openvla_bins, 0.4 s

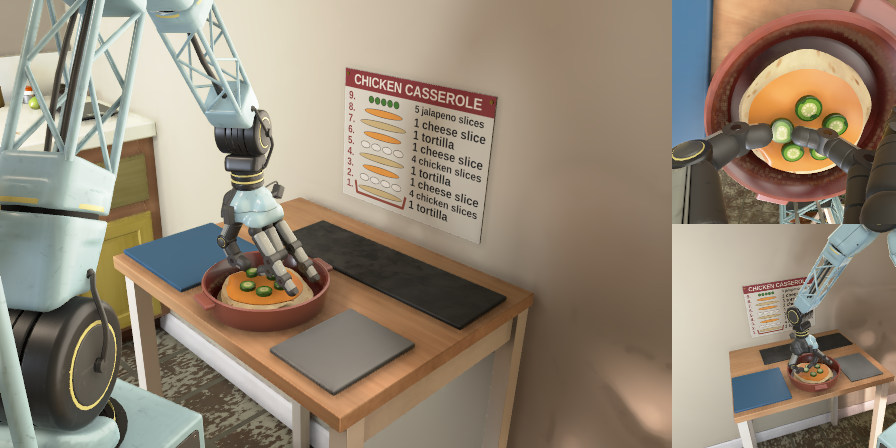R -158 92 1244, 3 93 37, 83 19 -53, 19, tips 0 -24 158, 30 119 162, 0 18 161, -30 115 165. Base. Camera 1496, 2 -92 -40

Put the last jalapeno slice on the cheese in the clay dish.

127 132 129 128 130 128 50 128 124 128 128 132 125 128 136 128 128 133 124 128 128 128
